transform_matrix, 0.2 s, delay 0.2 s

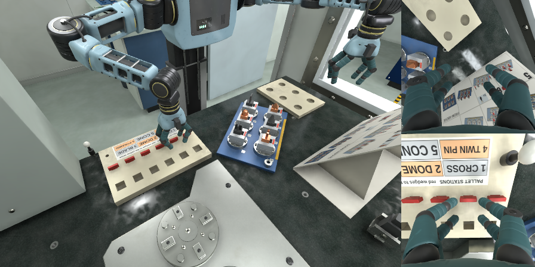R 381 -349 50, 0 0 -100, 6 100 0, 36, tips 19 -26 131, 19 26 131, -19 26 131, -19 -26 131. L 600 200 200, 0 0 -100, 66 75 1, 60, tips 19 38 131, 19 -38 131, -19 -38 131, -19 38 131. Base. Camera 819 -531 548, -59 39 -71, 57 82 -2
right matrix: -0.998 0.056 0.001 0.381 0.056 0.998 0.002 -0.349 -0.001 0.002 -1.000 0.050; gripper: 0.036; thumb: 0.019 -0.026 0.131; index: 0.019 0.026 0.131; middle: -0.019 0.026 0.131; ring: -0.019 -0.026 0.131
left matrix: -0.753 0.658 0.002 0.600 0.658 0.753 0.005 0.200 0.002 0.005 -1.000 0.200; gripper: 0.060; thumb: 0.019 0.038 0.131; index: 0.019 -0.038 0.131; middle: -0.019 -0.038 0.131; ring: -0.019 0.038 0.131
base: 0.000 0.000 0.000

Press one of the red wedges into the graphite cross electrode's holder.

right matrix: -0.998 0.056 0.003 0.381 0.056 0.998 0.003 -0.349 -0.002 0.003 -1.000 0.040; gripper: 0.035; middle: -0.019 0.027 0.131
left matrix: -0.753 0.658 0.002 0.600 0.658 0.753 0.004 0.200 0.001 0.004 -1.000 0.200; gripper: 0.059; middle: -0.019 -0.039 0.131
